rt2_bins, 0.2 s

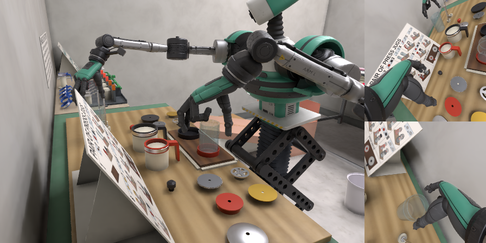R 731 -165 189, 0 0 -100, 81 58 0, 96, tips 15 -9 124, 24 103 125, 6 103 125, -10 40 66, -21 39 59. L 511 321 225, 0 0 -100, -76 65 0, 89, tips 15 5 124, 24 -99 125, 6 -99 125, -10 -40 66, -22 -39 60. Base. Camera 799 831 466, -38 -85 -36, -92 40 1

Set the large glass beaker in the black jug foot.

0 127 128 116 128 128 128 0 128 128 128 128 128 128 128 128 128 128 128 128 128 128 128 128 128 128 128 128 128 20 128 128 128 128 128 128 128 128 128 128 128 128 128 128 128 128 128 128
